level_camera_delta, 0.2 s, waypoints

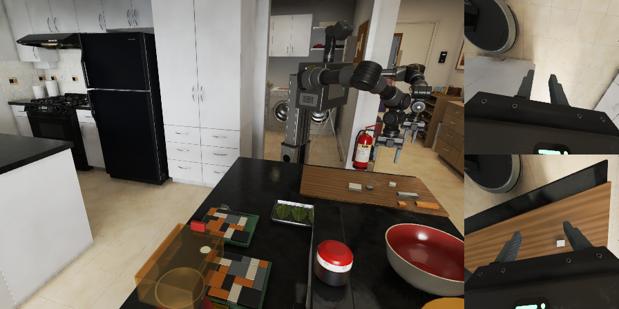R 753 484 1175, 0 100 0, 91 0 -41, 82. L 1056 484 1465, -1 100 0, 91 0 -41, 30. Base. Camera 1496, 0 36 93, 100 0 0

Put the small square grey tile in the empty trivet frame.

R500499501500500500500 L500499501500500500500 B508500494
